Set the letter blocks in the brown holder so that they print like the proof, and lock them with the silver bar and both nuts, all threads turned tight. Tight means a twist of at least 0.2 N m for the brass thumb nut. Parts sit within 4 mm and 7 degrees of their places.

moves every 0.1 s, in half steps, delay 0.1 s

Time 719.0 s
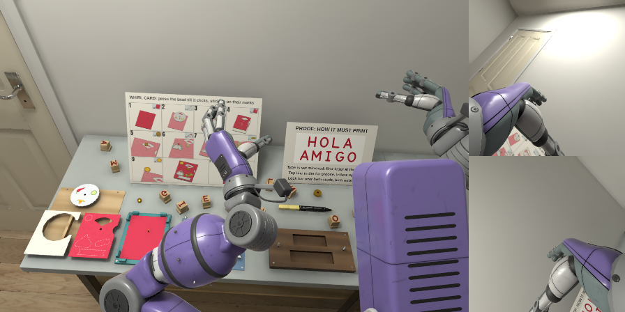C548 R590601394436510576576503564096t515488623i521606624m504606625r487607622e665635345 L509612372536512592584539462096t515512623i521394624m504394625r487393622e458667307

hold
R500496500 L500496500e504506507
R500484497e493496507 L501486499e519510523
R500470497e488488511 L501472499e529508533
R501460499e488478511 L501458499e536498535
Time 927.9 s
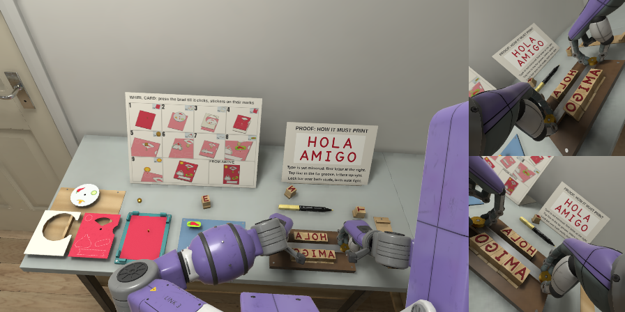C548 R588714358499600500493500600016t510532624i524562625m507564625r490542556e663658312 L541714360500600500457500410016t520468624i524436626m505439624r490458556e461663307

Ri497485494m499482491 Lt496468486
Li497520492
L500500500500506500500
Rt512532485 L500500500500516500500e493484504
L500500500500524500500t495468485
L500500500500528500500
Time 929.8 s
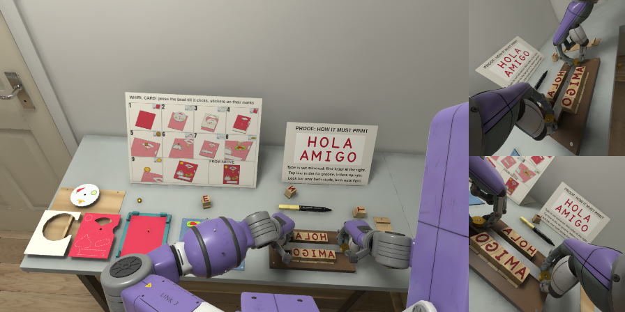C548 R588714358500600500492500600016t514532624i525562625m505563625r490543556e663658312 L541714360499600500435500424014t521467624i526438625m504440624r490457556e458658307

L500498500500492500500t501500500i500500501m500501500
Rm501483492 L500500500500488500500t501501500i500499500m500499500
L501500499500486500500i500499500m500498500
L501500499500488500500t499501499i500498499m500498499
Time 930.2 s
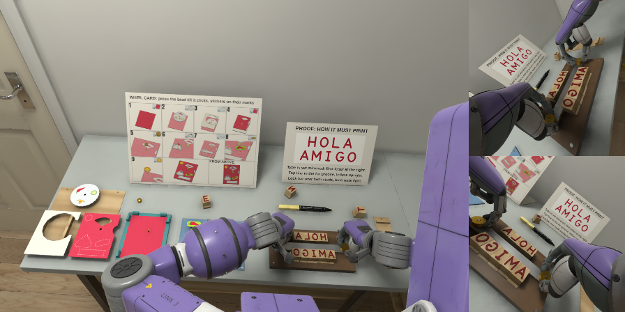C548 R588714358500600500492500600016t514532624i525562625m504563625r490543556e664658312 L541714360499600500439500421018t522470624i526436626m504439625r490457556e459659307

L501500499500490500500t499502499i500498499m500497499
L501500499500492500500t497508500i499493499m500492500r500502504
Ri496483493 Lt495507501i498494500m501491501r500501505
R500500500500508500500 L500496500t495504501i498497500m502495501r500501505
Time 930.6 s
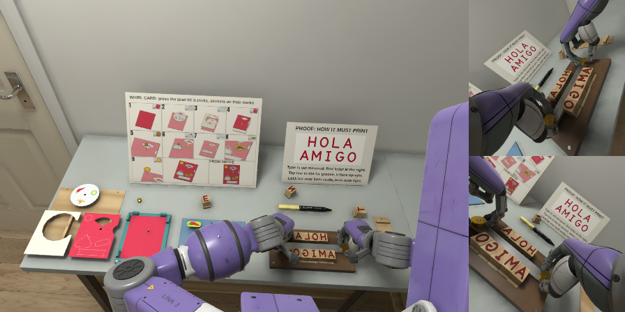C548 R588714358500600500492500600016t514531624i525562625m505563625r490543556e664658312 L541714360499600500446500416025t521473624i526432625m504434624r490457557e460660307

R499500499500518500500 L499492501r500501505
R497500500500526500500e480510514 L499488501t498500500r500501505
R499500501499530499500 L500484500r500501504
R500500500499524499500 L500486500
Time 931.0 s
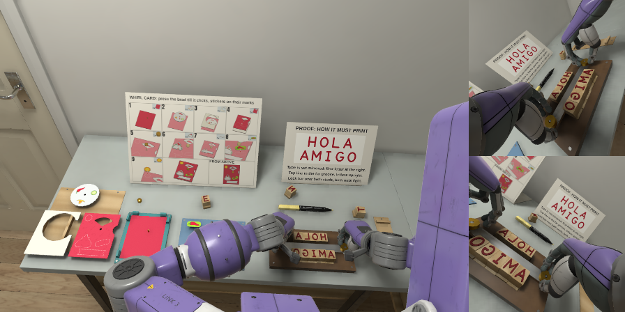C548 R588714358499600500502500600015t517532624i524561625m505564625r490543556e661660313 L541713360499600500446500416033t516477625i524429625m506429625r490459564e460660307

Rt493520490i498489495m501484492 L501490499
Rt492511496i498488496m501484493
L500498497
Rt492511495i498486495
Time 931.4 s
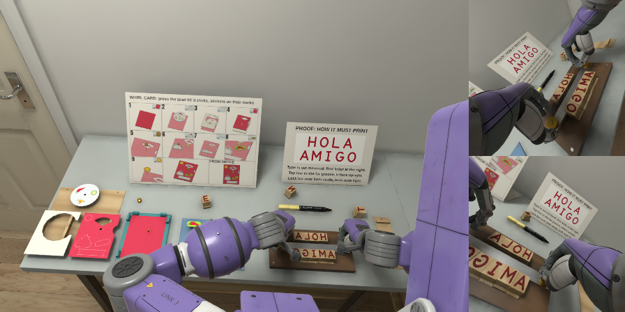C548 R588714359499600500512500599000t527552616i523558623m506561624r490543556e659661315 L541711360499600500446500416033t515477625i524429625m506429625r490460566e459659308

R504502490499498499500t493507496i498488495m498486493r500500501
R504502490499492499500t493493503i500498499m499495497r500499504
R506502492499488499500t490476507i501509501m500506500r500500507
R506502492499486499500t489471508i501512501m501510500r500498508
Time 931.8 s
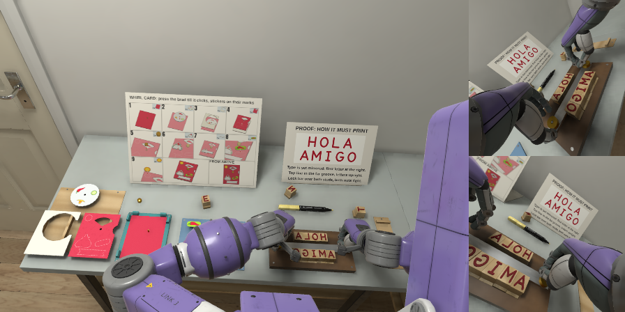C548 R588714359499600500510500599000t527552617i523558624m506561625r490542557e659660314 L541711360499600500446500416033t515477625i524429625m506429625r490460566e459659307

R506504492499486499500t487466508m500510501r500498506
R509508492499488499500t486465506m500506500
R510510490497492497500t484462505m500501500
R510508487t482462504
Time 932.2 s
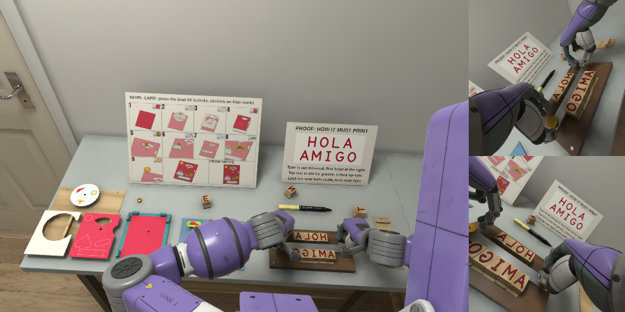C548 R587713359499600501502499600011t526544619i524570625m506571625r490540565e661659314 L541711360500600500446500416033t515477625i524429625m506429625r490460566e459659307

R501496499500498500500t494494500
R499492501t502510500
R499486501t505515500
R501482499
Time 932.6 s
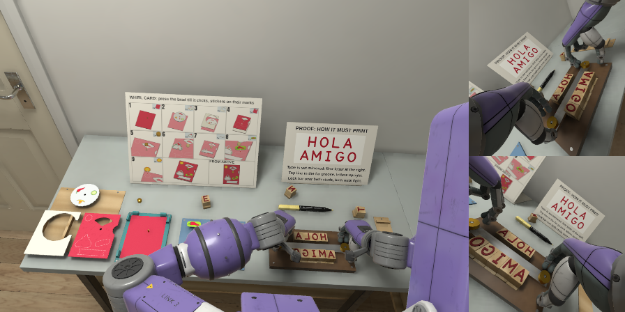C548 R588714358500600500499500600043t510512624i524570625m507571625r490540566e662659313 L541711360499600500446500416033t515477625i524429625m506429625r490460566e459659307

R501486499
Rt501502500
R499498501
hold
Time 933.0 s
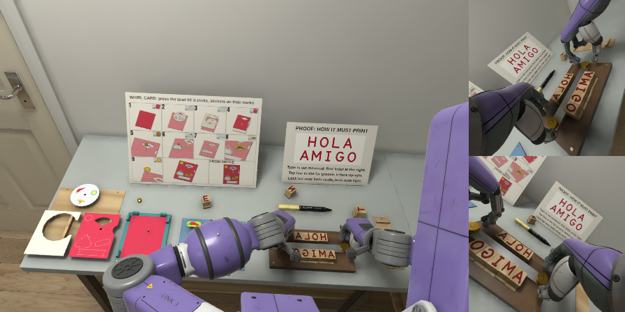C548 R589711358500600500499500600034t514522624i524570625m507571625r490540566e662658313 L541711360499600500446500416033t515477625i524429625m506429625r490460566e459659307

hold
hold
R500500500500488500500
R501500501500476500500
R501500501500462500500e526474489
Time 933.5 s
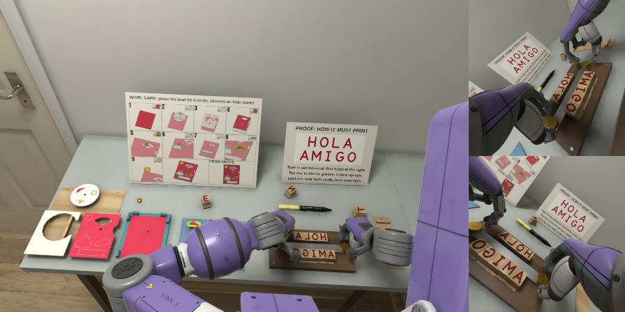C548 R588711358500600500494500600033t514522624i524570625m507571625r490540566e663657313 L541711360499600500446500416033t515477625i524429625m506429625r490460566e459659307

R501502501500454500500
R501502501500446500500
R501502501500442500500
R501500501500446503500
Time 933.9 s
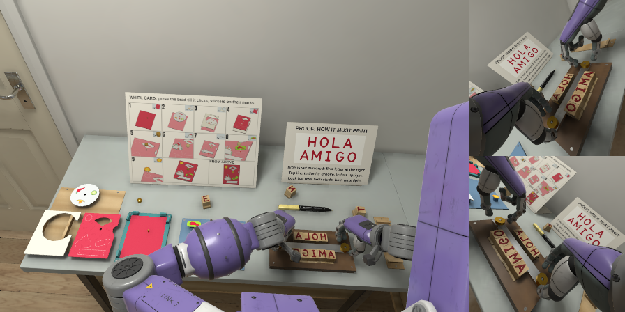C548 R589711358501600500461500592033t514522624i524570625m507571625r490540566e668652311 L541711360499600500446500416033t515477625i524429625m506429625r490460566e459659307

R501500501500454503500e514468497
R500500500500468500500
R500500500500478500500
hold
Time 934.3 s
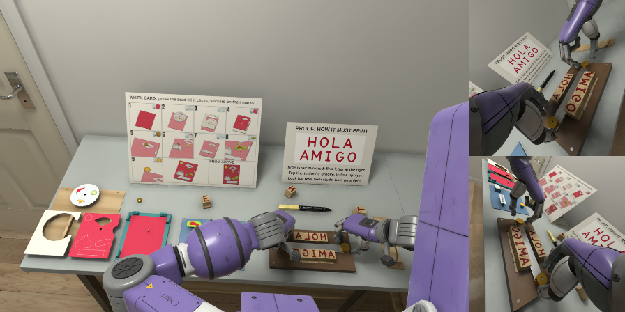C548 R589711358500600500437500577033t514522624i524570625m507571625r490540566e672646310 L541711360499600500446500416033t515477625i524429625m506429625r490460566e459659307

hold
R500500500500500500500
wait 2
R501502501500490500500
R501504499500480500500
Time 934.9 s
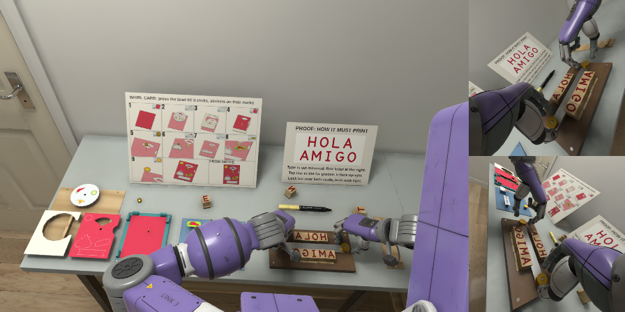C548 R589711358500600500432500574033t514522624i524570625m507571625r490540566e672645310 L541711360499600500446500416033t515477625i524429625m506429625r490460566e459659307

R501506499500474500500
R501506499500474500500t501502500i500497500m500497500
R501510499501480499500t501504500i500495500m500495500
R501512499500488500500t500504500i500495500m500495500
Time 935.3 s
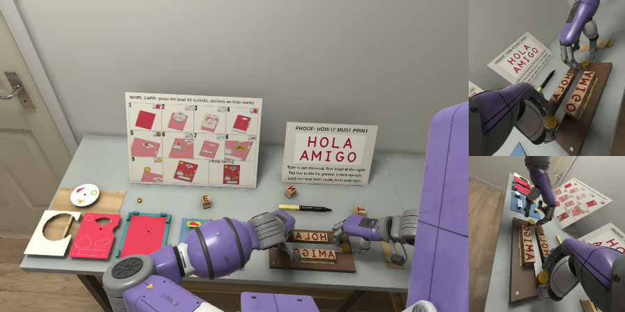C548 R589713358500600500421500561031t515523624i524569625m507569625r490540566e672643310 L541711360499600500446500416033t515477625i524429625m506429625r490460566e459659307

R501510499t500504500i500495500m500495500
R500504500t500504500i500499500m499500500
Rt500504500m500501500
Rt500504500
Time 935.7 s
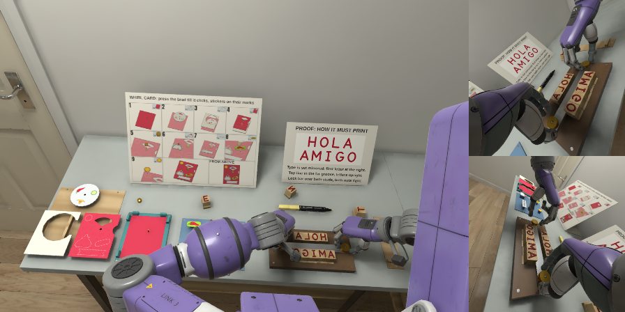C548 R589714358500600500418500558023t515528624i524565626m506566626r490540566e672643311 L541711360499600500446500416033t515477625i524429625m506429625r490460566e459659307

Rt500499500i500498500m500499500
Rt501511497i499492498m500493498r500500499
R500500500500502500500t502522492i498486496m499488495r500500497
R500500500499514499500t503530488i498484494m499485493
R500500500499530499500t503529488r500500497
R499500499501538499500t503529487i497484494m500485493r500500497
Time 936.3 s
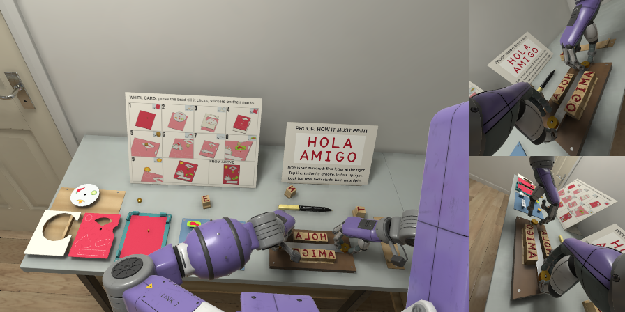C548 R589714358500600500421500561017t515532624i524564625m505565625r490540563e672644310 L541711360499600500446500416033t515477625i524429625m506429625r490460566e459659307

R500500500503538500500t504530487m500484494
R500500500500540500500t506530487i496484495r500501497
R500498500500536500500t507527489i497486495m500485494e491516503
R500500500500524500500t507523491i498488496m500487495r500501497
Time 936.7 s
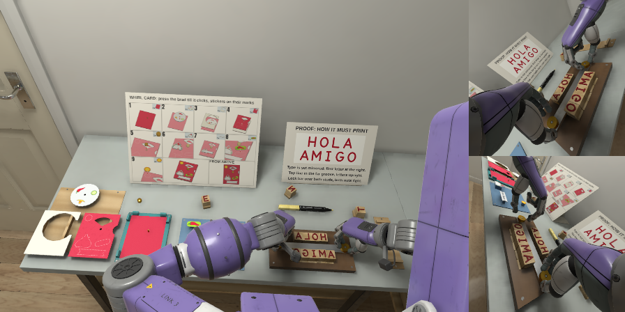C548 R589714357500600500440500580016t512533623i524563625m506565625r490540560e671649309 L541711360499600500446500416033t515477625i524429625m506429625r490460566e459659307

Rt509526489i497486495m500485493
Rt510530487i497485494m499483492r500501498
Rt511531486i497484494
R500500500500502500500r500501499
R500500500500512500500t512531486r500501499
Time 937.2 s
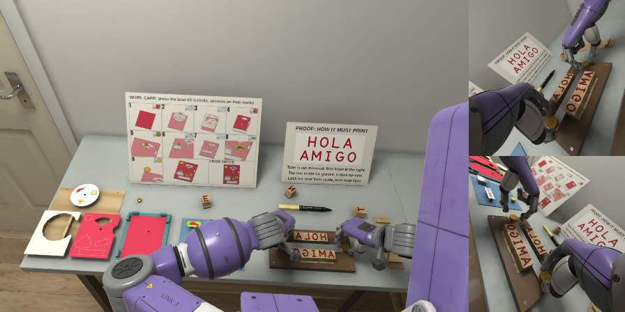C548 R589714357500600500449500586016t511533623i525562625m506565625r490542556e670650309 L541711360499600500446500416033t515477625i524429625m506429625r490460566e459659307

R500500500500520500500
R500500500500524500500
R500500500500524500500
R500500500500518500500t514531486i495485494m499482492
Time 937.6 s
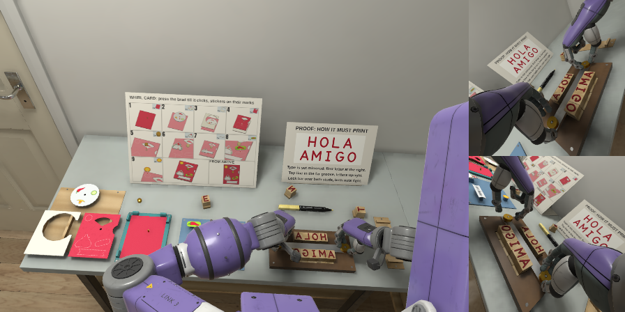C548 R589714357500600500458500591015t510533623i526561625m506565625r490543556e669652309 L541711360499600500446500416033t515477625i524429625m506429625r490460566e459659307

hold
hold
Rt516531485m501484492
R500500500500500500500t513524491i497487496m501488495
R501500501500496500500t505508498i499496499m500496499
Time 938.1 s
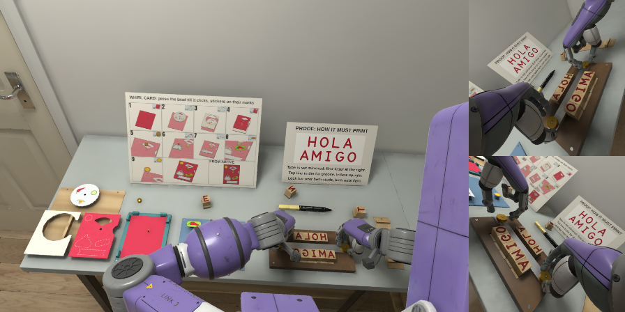C548 R589714357500600500465500594015t510533623i524562625m505564625r490543555e668654310 L541711360499600500446500416033t515477625i524429625m506429625r490460566e459659307

R501500501500490500500t499500500i500500499m499500500
R501500501500486500500t499499500i500501500m499501500
R501500501500486500500t500499500i500501500m500502500
R503500500500488500500t501498500i500502500m500502500
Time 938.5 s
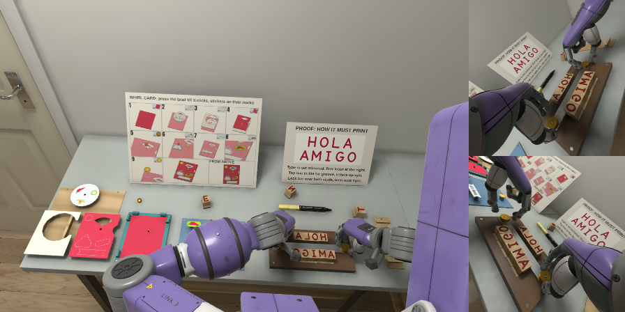C548 R589714358500600500459500591019t509531623i525564625m504565625r490543555e669653309 L541711360499600500446500416033t515477625i524429625m506429625r490460566e459659307

R500500500500490500500t502493500i499505500m500506500r500499502
R500500500t504492500i499507500m501505500r500499505
R500498500t504494501i499505500m501503500r500497506
R500494500t503498501i499502500m502500500r500498506
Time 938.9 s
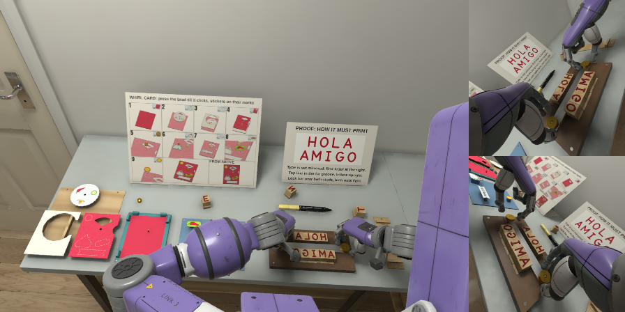C548 R589714358500600500453500588027t510527624i525568625m504570625r490542557e670652309 L541711360499600500446500416033t515477625i524429625m506429625r490460566e459659307

R500488500r500499505
R500484500t501500500i500499500r500500504
R500484500t501500500
R500490500
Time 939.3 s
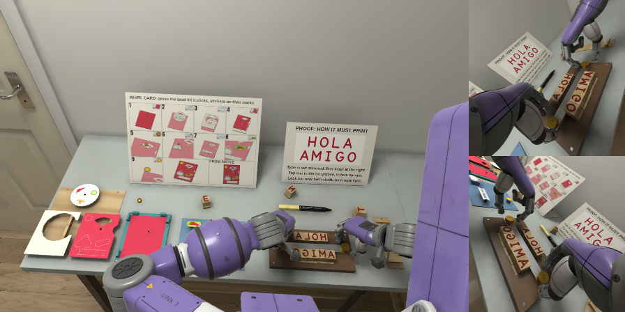C548 R589712358500600500453500588033t514523624i524571625m506571625r490540564e670651309 L541711360499600500446500416033t515477625i524429625m506429625r490460566e459659307

hold
hold
R504474504499502501500t500497500i500503500m500503500 L497478506499498499500t500503500i499497500m500497500
R515452513500506506500i500504500m500504500e517468495 L490456513497496494500
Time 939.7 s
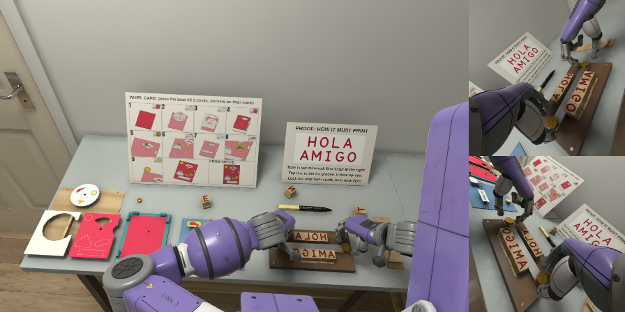C548 R589711358500600500453500588033t515523624i524571625m506571625r490540566e671650309 L541711360499600500446500416033t515477625i524429625m506429625r490460566e459659307

R547450535498514518500m500503500 L468450536496486482500t500503500i500497500
R577460557495522530500 L447458560493478470500
R599462574496530540500 L431460581492472460500
R606462578498532544500 L423460590495468455500
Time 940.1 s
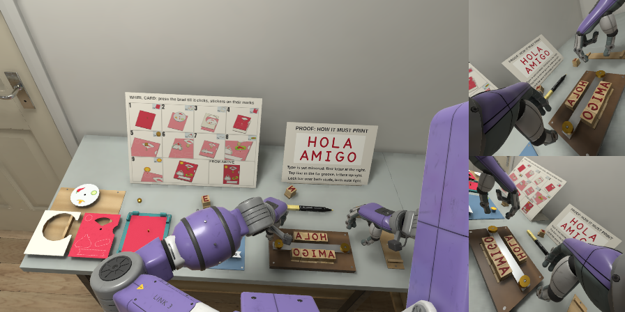C548 R597702364488599499461497592039t514520624i524574625m506574625r490540566e677643304 L535702367511599498454503411040t515480625i524426625m506426625r490460566e455654305

R602468571501528541500 L426466585498470458500e478472480
R591470565502526537500 L434470572499474462500
R568476551504520527500 L451478553501482472500
R547484535504514518500 L467486538502488482500
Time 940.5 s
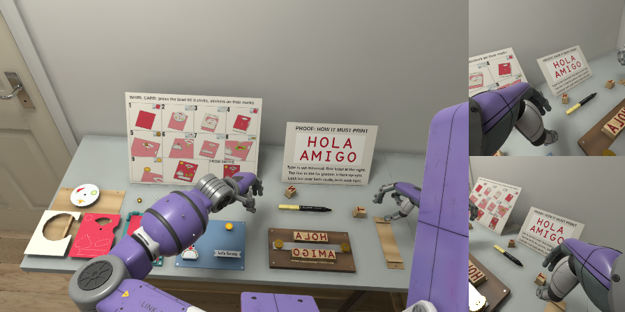C548 R615695378463593503481489598040t514520624i524575625m506574625r490540566e683638294 L523695382538593500473511404040t515481625i524426625m506426625r490460566e450648301

R524494516 L484494518502494490500
R508498506500502503500 L494498506
R500500500
L500500500
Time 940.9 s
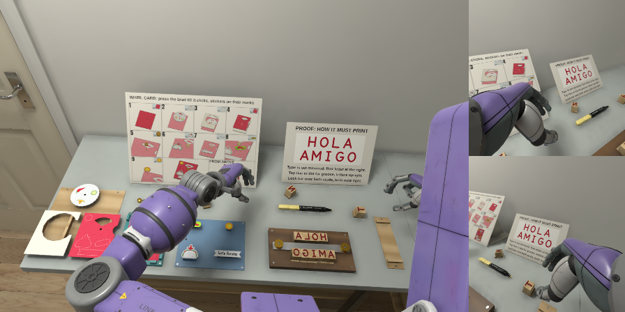C548 R623692384453588508490486599040t514520624i524575625m506574625r490540566e684638293 L517692389549587503482514403040t515481625i524426625m506426625r490460566e450648300

hold
hold
hold
hold
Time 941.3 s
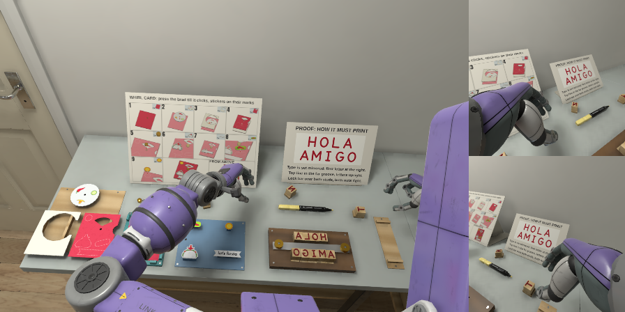C548 R623692384453588508490486599040t514520624i524575625m506574625r490540566e684638293 L517692389549587504482514403040t515481625i524426625m506426625r490460566e450648300

hold
hold
hold
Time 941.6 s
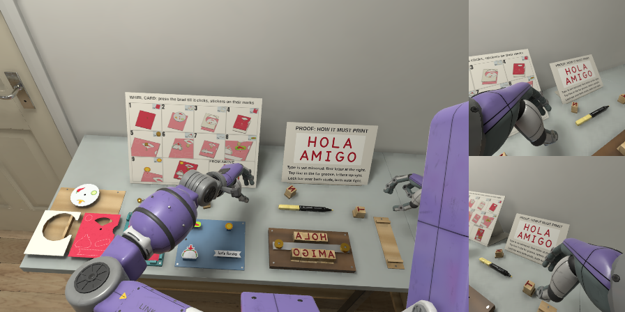C548 R623692384453588508490486599040t514520624i524575625m506574625r490540566e684638293 L517692389549587504482514403040t515481625i524426625m506426625r490460566e450648300

hold
hold
hold
hold
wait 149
done
